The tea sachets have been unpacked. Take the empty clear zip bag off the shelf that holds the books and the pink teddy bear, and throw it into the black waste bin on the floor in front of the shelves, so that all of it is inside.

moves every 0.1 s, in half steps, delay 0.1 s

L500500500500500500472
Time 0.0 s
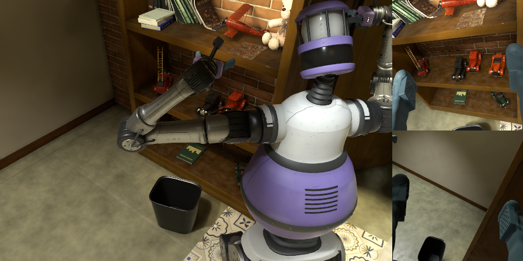C538 R623590533402507516517502599100e701662539 L518612487526521594596507472100e451660445

L493504511498504498500
L486510526497510497500
L481518547495516495500
L477524565493522494500
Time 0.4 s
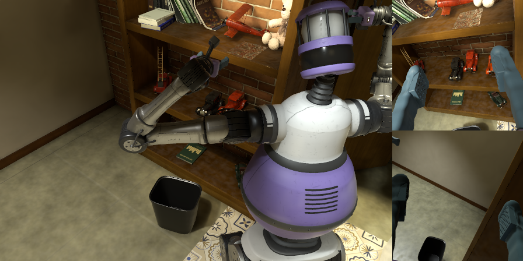C538 R623590533402507516517502599100e701662539 L516615493533523592594504465072e452668451

L482528580493522494500
L491532594491520494500
L504532599491518496500
L514530600492514498500
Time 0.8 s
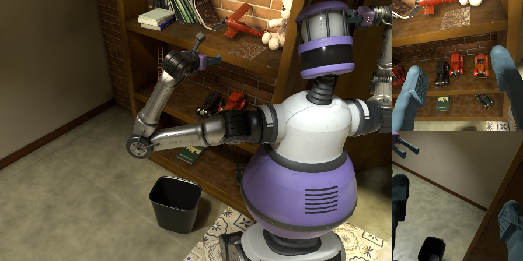C538 R623590533402507517517502599100e701661539 L514621513549527583587497450072e456680458

L523530599494510501500
L529528599493506503500
L533524591495504503500
L533522581495500503500e490454518
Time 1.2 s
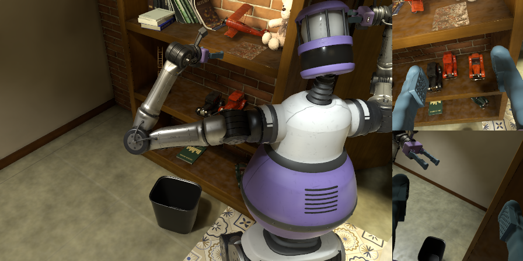C538 R623590533402507517517502599100e701661539 L520628535554532578583495445072e454672456

L533522579495498503500e504476556
L538522585493498503500e518496590
L545524590493498505500
L551526592492496506500
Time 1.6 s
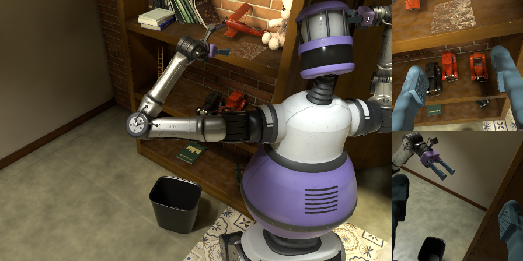C538 R622590533402507517517502599100e701662539 L528633553552538576584494446072e458670475

L553524590492494506500
L553524590492492506500
L551526590490492508500
L551526590488490509500
